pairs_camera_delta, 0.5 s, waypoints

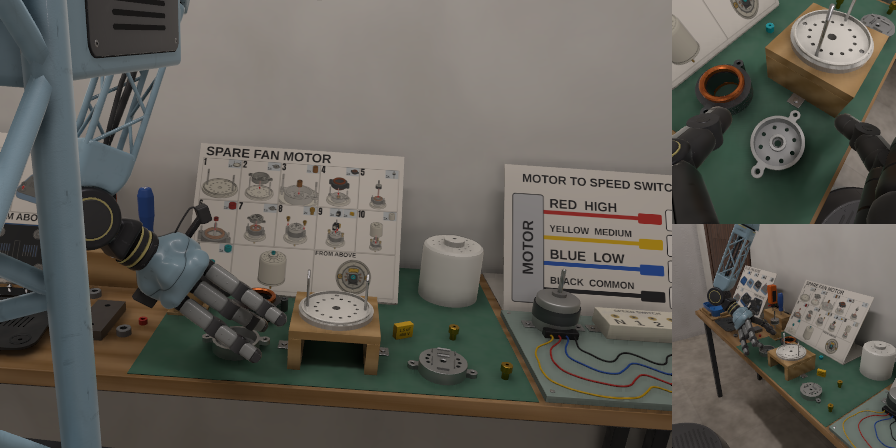R -156 127 919, 63 49 60, 52 29 -80, 109, tips 0 -67 176, 30 123 159, 0 65 178, -30 125 157. Base. Camera 1285, 6 -95 -32

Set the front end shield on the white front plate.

position x=-7 y=+25 z=+9 rotation rx=+0.0 ry=+0.5 rz=+0.2 grip=-11 thumb thumb_x=+0 thumb_y=+5 thumb_z=+0 index index_x=+0 index_y=+2 index_z=-2 middle middle_x=+0 middle_y=-6 middle_z=+0 ring ring_x=+0 ring_y=+0 ring_z=+0 | base forward=+0 left=+0 turn_left=+0.0
